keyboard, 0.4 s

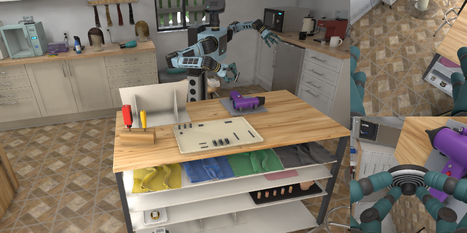R 354 551 1585, 84 50 22, -37 82 -44, 30, tips 18 -23 109, 19 23 109, -19 17 136, -19 -17 136. L 789 477 2130, 55 61 -58, -72 0 -69, 112, tips 19 66 131, 19 -66 131, -19 -66 131, -19 66 131. Base. Camera 793, -3 46 89, 100 6 0

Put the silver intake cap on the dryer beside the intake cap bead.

R> a4 r2 s2 i22 e12 j5
